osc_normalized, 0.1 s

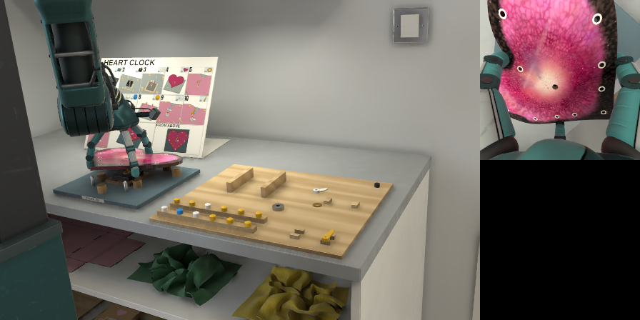R 416 304 918, 1 0 -100, -100 -5 -1, 148, tips 0 -91 148, 75 44 149, -73 42 150. Base. Camera -411 -641 1314, 77 55 -32, 56 -82 -7

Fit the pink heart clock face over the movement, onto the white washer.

[-0.005, 0.005, 0.000, -0.013, -0.028, 0.000, -0.95, 0.000, -0.020, -0.006, 0.025, 0.013, -0.012, -0.025, 0.019, -0.006, 0.000, 0.000, 0.000]
